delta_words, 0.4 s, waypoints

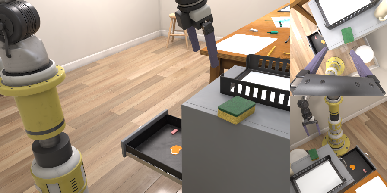R 136 215 627, 27 93 26, 33 17 -93, 80. Camera 1123, -3 46 89, 100 7 0

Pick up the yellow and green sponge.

R right 79 down 118 tipaway 2 ccw 12 tipright 21
